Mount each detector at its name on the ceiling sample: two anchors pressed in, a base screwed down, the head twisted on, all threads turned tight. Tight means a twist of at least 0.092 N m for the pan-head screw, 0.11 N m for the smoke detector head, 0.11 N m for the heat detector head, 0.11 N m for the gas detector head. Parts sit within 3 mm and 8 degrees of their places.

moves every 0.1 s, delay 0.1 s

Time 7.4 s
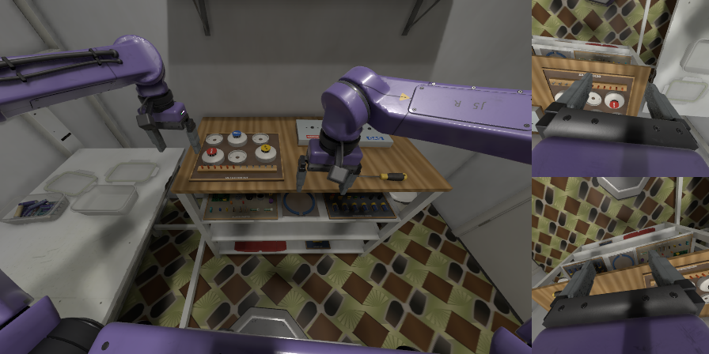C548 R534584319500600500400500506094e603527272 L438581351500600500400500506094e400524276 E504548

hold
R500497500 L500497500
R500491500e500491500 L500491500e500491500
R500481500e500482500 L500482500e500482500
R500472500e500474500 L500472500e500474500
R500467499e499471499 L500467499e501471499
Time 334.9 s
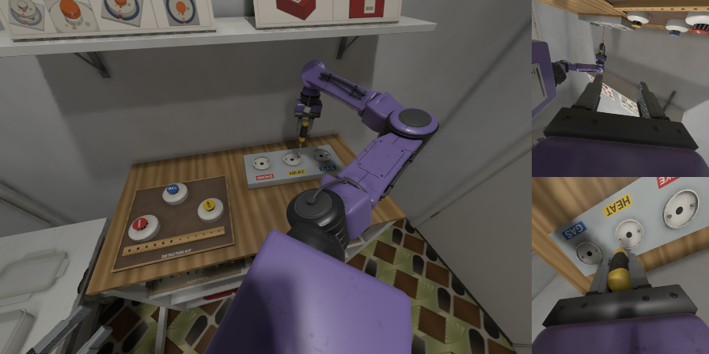C549 R539609409500600500400500496030e578558335 L416611255545506589411500545060e415579130 E438549

R500500500501430500500
R500500500500430500500
R500500500500430500500
R500500500500430500500
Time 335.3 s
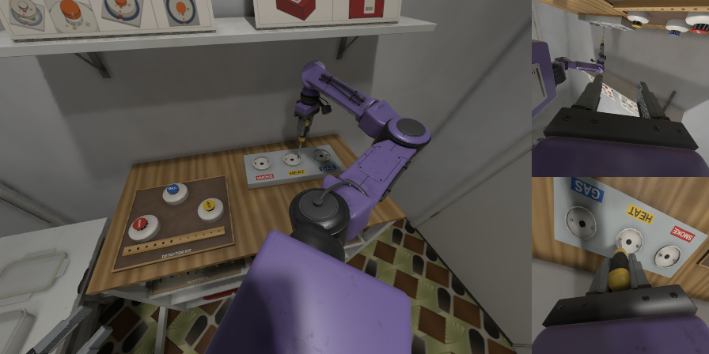C549 R539609410500600500434500425030e579564336 L416611255545506589411500545060e415579131 E438549

R500500500500430501500
R500500500500429500500
R500500500499429500500e498519504
R500500500499429500500
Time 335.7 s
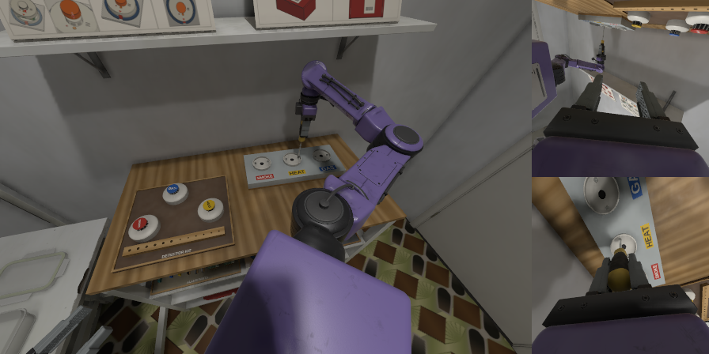C549 R539609410500600500509500400030e578569337 L416611255545506589411500545060e415579131 E438549

R500500500499430500500
R500500500500430500500
R500500500500430500500
R500501500500430500500
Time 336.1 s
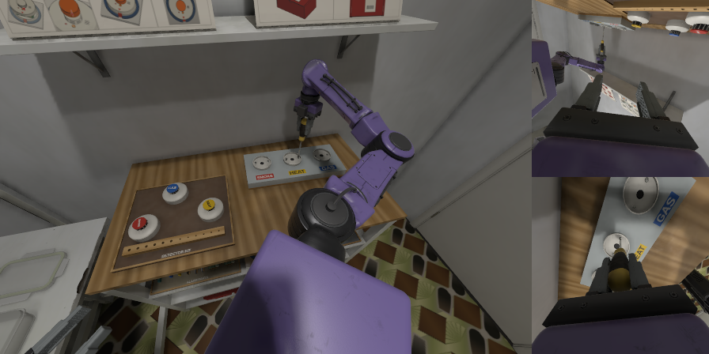C549 R539608410500600500579500439030e578575338 L416611255545506589411501545060e415579130 E438549

R500501500500430499500
R500501499500430499500
R500501499500433499500
R501502500499452499500
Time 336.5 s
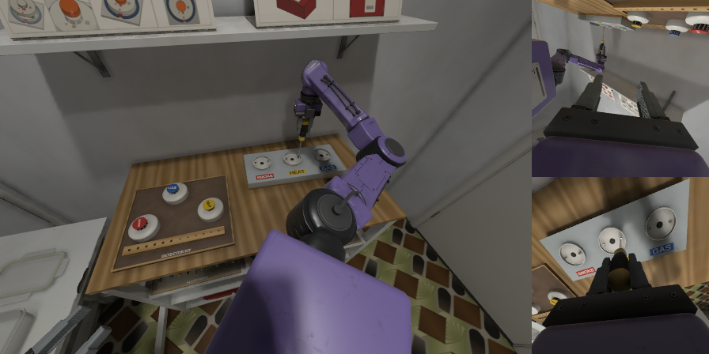C549 R538608410499600501599501515030e576579339 L416611255545506589411501545060e415579131 E438549

R501504500499478499500
R502504500499514499500
R502505500499542499500
R502505500499561499500e504490497
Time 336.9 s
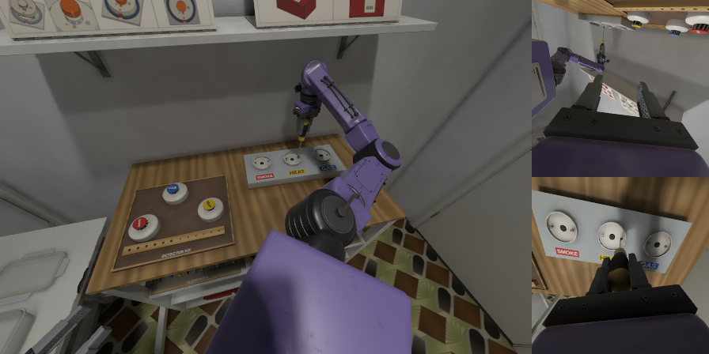C549 R538608410499600501587500550030e575582340 L416611255545506589411500545060e415579131 E438549

R502505500498564499500e503489498
R502505500498548499500
R501505501498527499500
hold
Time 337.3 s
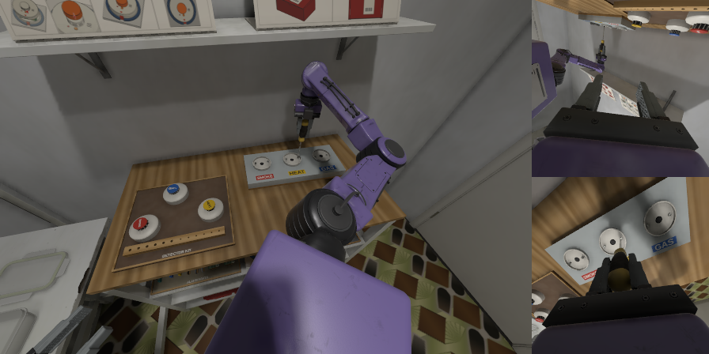C549 R538609410499600501599501487030e577579339 L416611255545506589411500545060e415579131 E438549

hold
hold
R501497500
R503490500
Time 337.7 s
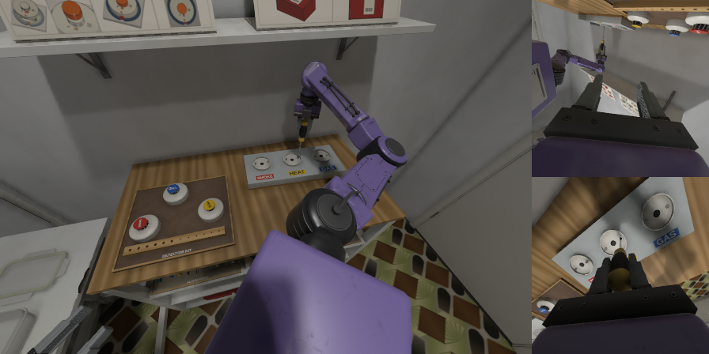C549 R539609410500600501598501479030e577579340 L416612255545506589411500545060e415579131 E438549

R513489502
R523491505
R531496506
R530498506501498500500
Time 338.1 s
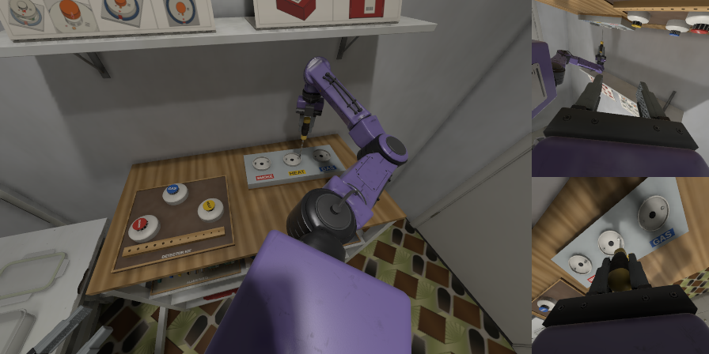C549 R542606410500600499598500478030e577577339 L416611255545506589411501545060e415579130 E438549

R522500505500483500500
R511500503500466500500
R503500501500453500500e498507501
R499501500501450500500
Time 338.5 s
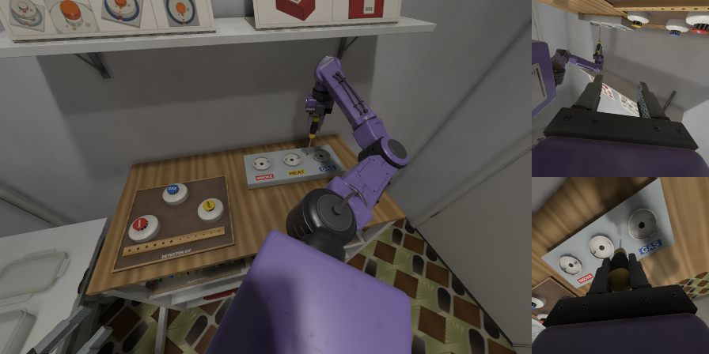C549 R550606413500600500600500493030e577579338 L416611255545506589411500545060e414579131 E438549

R499507499500464500500
R500515499500480500500
R500518500
R500516500
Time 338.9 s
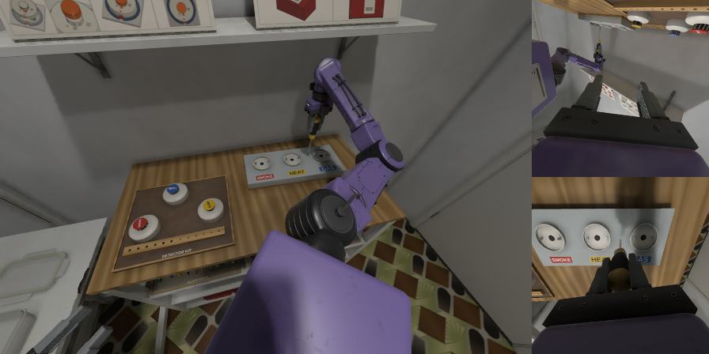C549 R550608413500600500592500538030e577582339 L416611255545506589411500545060e415579131 E438549

R499511500
R500506499
R500504499
hold
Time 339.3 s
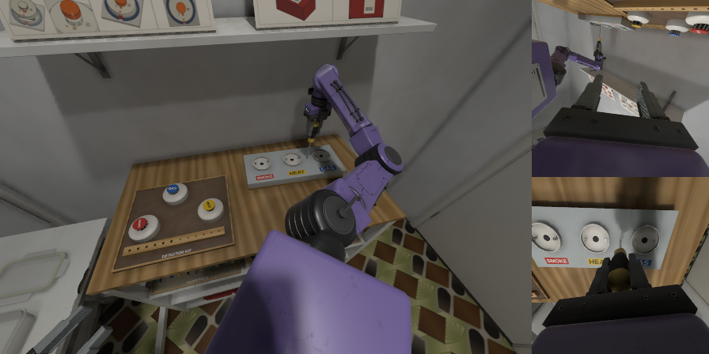C549 R550612413500600500592500540030e577584338 L416611255545506589411500545060e415579131 E438549

hold
hold
R500490501
R500479500
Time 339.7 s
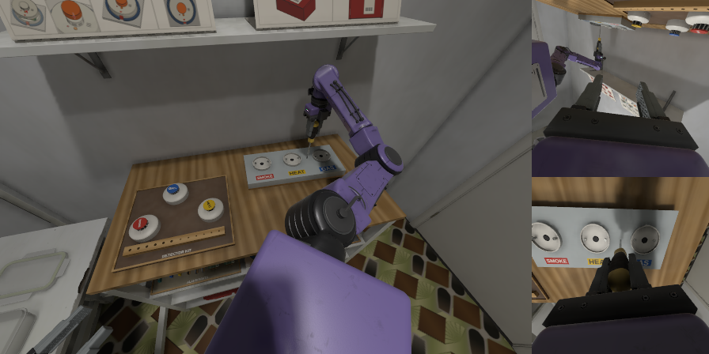C549 R550612413500600501592500540030e577584338 L416611255545506589411500545060e415579131 E438549

R500476501
hold
hold
hold
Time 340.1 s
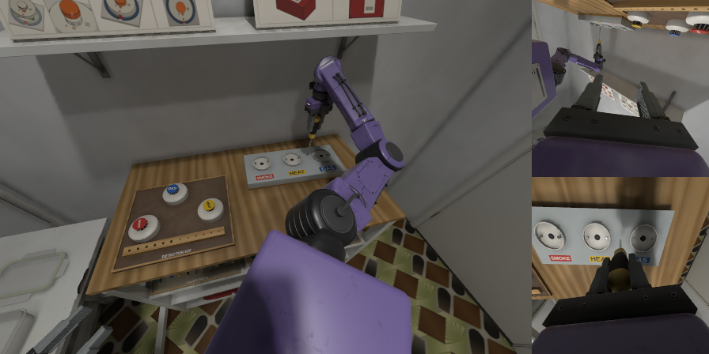C549 R550606413500600500592500539030e576581339 L416611255545506589411500545060e415579131 E438549

hold
R478502496
R459504493
R458506493
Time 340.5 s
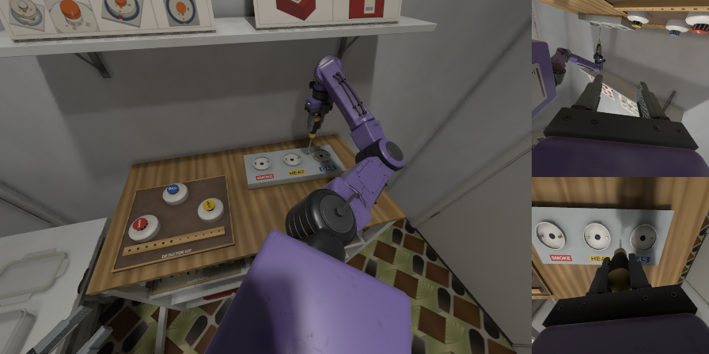C549 R549606412500600500592500539030e576581339 L416611255545506589411500545060e414579130 E438549

R475507496
R492509498
R500508500500503501500
R502506500500519501500
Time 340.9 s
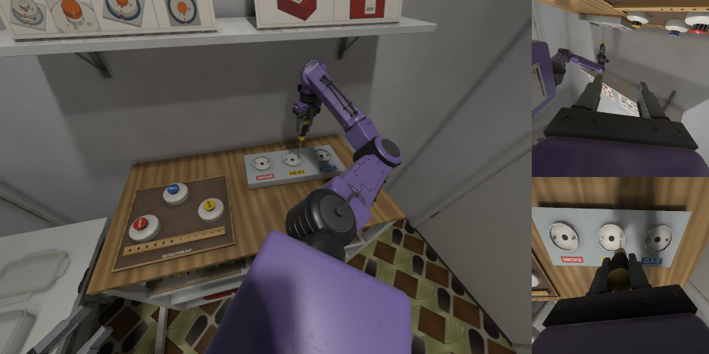C549 R538608411500600500592500539030e576580340 L416611255545506589411501545060e415579131 E438549

R503505500500538500500
R502505501499553500500
R503505501498559500500
R503505500498561500500
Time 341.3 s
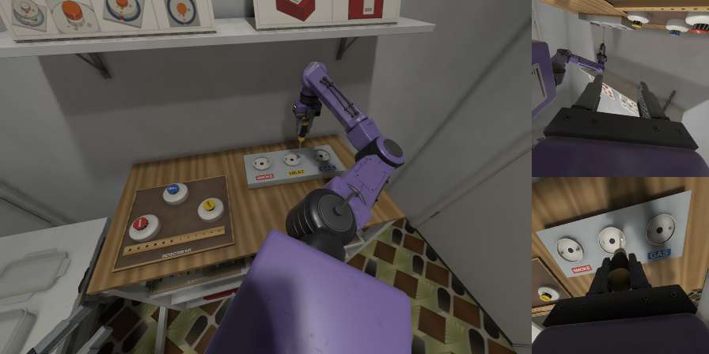C549 R538609411499600501600500507030e576579340 L416611255545506589411500545060e415579131 E438549

R503505499498561500500
R502506499498561500500
R502506499498561500500
R502506498498561500500
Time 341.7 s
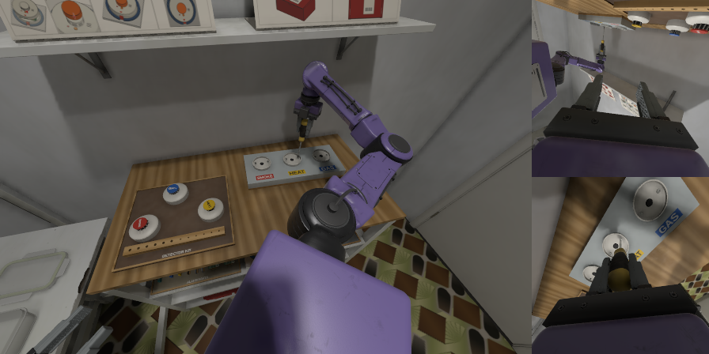C549 R539609411499600502581502442030e578575339 L416611255545506589411500545060e415579131 E438549

R502506498497558500500
R501506499497542500500
R501506500497523500500
hold
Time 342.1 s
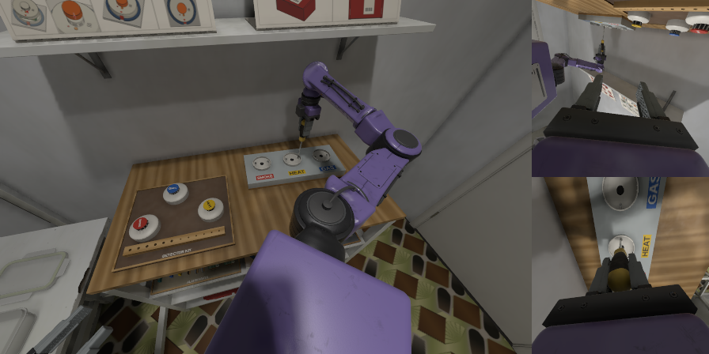C549 R539609411500600503529503404030e579571337 L416611255545506589411500545060e415579131 E438549

hold
hold
R500501500
R500497500497497500500
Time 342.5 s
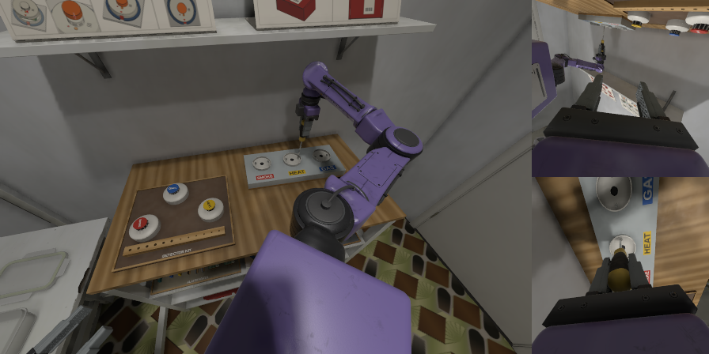C549 R540609411500600502523502403030e579570337 L416611255545506589411500545060e415579131 E438549

R500496500498481500500
R500495501500462500500
R499496500501447500500
R499498501500441500500
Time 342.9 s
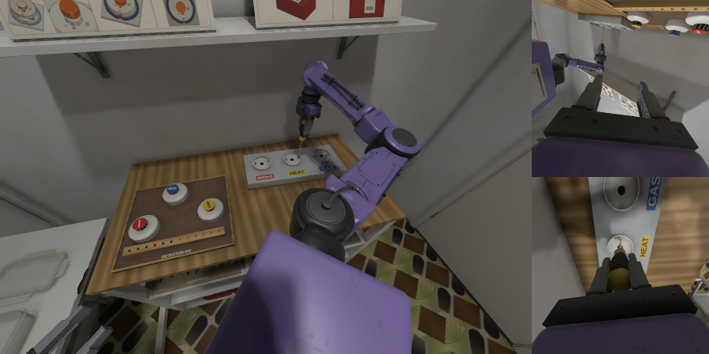C549 R539608410499600500546500411030e578571337 L416611255545506589411501545060e415579130 E438549

R499499501500440499500
R498500502500440500500e495516504
R498500501500440500500
R498500500500440500500
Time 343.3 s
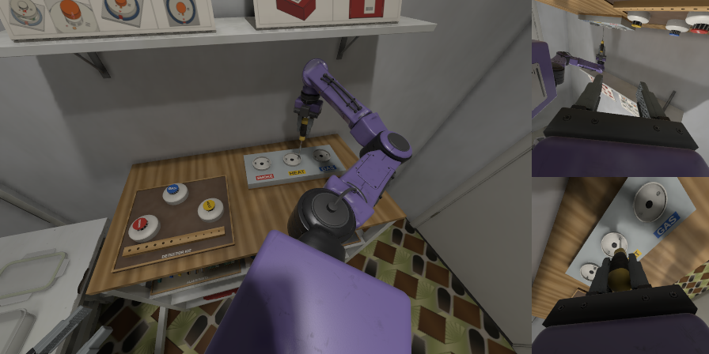C549 R539608410500600500592500462030e577575339 L416611255545506589411500545060e415579130 E438549

R498500500500440500500
R498500500501443500500
R498499500500459500500
R499500500500478500500
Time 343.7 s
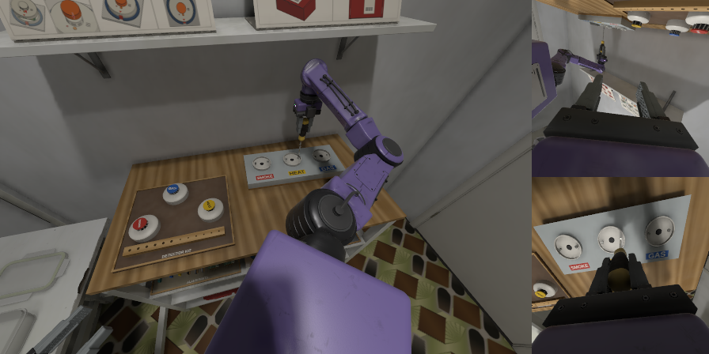C549 R538608411500600500596500528030e575579340 L416611255545506589411500545060e415579131 E438549

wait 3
R500499499
hold
hold
R500500500
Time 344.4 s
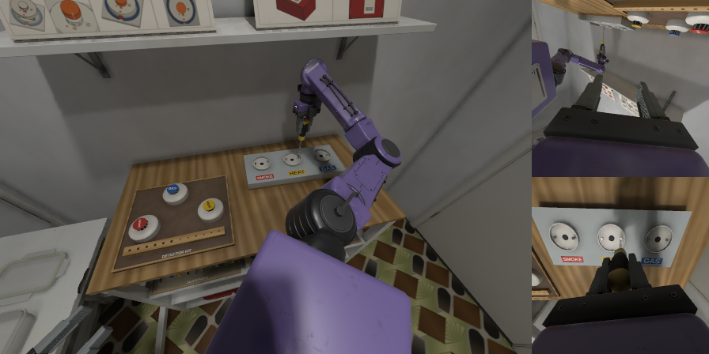C549 R538608411500600500592500539030e575580340 L416611255545506589411500545060e415579131 E438549

R500504500
R500508500
hold
hold
hold
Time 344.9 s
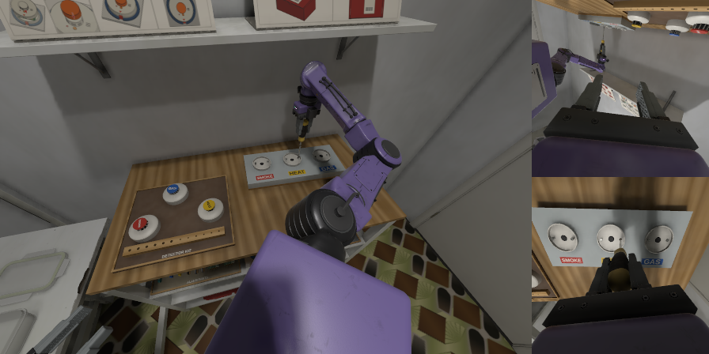C549 R538610411500600500592500539030e575581340 L416611255545506589411500545060e415579131 E438549

R500497500
R500493500
R500493499
R501496497
